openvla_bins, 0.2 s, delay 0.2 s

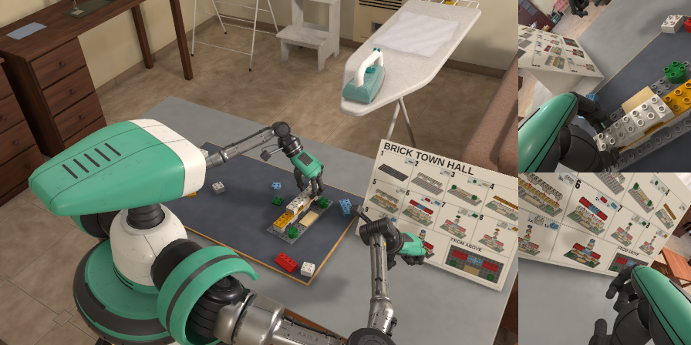R 368 236 1307, 8 76 64, 88 -36 32, 19, tips 17 23 106, 17 70 108, 6 43 74, -10 40 66, -21 39 60. L 157 60 1600, 11 75 65, -76 -36 54, 26, tips 16 -26 124, 24 -66 125, 6 -66 125, -10 -43 56, -22 -42 51. Base. Camera 1148, -8 -76 -64

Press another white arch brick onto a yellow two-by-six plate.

128 128 128 128 128 128 50 128 128 128 128 128 128 128 128 128 128 128 128 128 128 128 128 124 125 128 129 127 29 126 139 132 128 123 130 128 123 131 128 128 128 128 128 128 128 128 128
